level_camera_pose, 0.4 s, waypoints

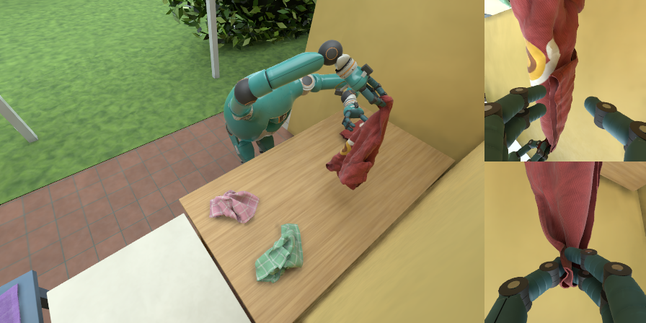R 464 432 629, 79 50 -36, 40 2 92, 0, tips 0 -4 146, 12 7 148, -12 4 147. L 533 664 770, -11 -1 -99, 99 0 -11, 42, tips 0 30 145, 12 -29 147, -12 -29 147. Base. Camera 1763, 2 76 65, 100 -2 0
R616608407579550464540502592000t500500500i500500500m500500500 L633666443489499401599500489042t500500500i500500500m500500500 B500500500

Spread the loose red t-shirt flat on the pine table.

Rt500533476i500471484m500475485
